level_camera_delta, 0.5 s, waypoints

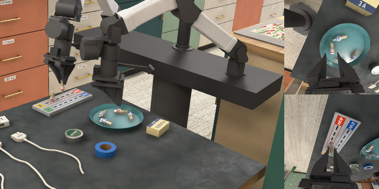R -226 624 1442, -12 95 -29, 92 0 -40, 15. L -25 647 1363, -3 100 -1, -5 -1 -100, 34. Camera 697, 3 41 91, 100 -8 0

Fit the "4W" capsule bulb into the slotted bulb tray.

R500506501500500500496 L498502500499502500500
